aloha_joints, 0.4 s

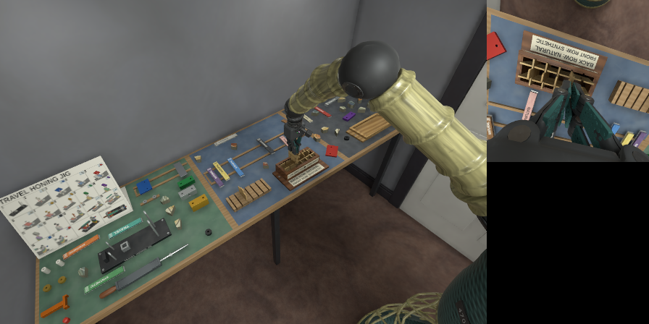R joints 132 7 -45 100 40 -46 -22, 628 -639 153, 0 0 -100, 72 70 0, 3. Torso joints 640. Base. Camera 590 233 954, 23 -67 -71, -97 -21 -11
[2.310, 0.115, -0.788, 1.753, 0.697, -0.811, -0.377, 0.03, 0.640, 0.000, 0.000, 0.000]

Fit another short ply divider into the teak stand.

[2.306, 0.118, -0.783, 1.753, 0.699, -0.805, -0.377, 0.00, 0.640, 0.000, 0.000, 0.000]
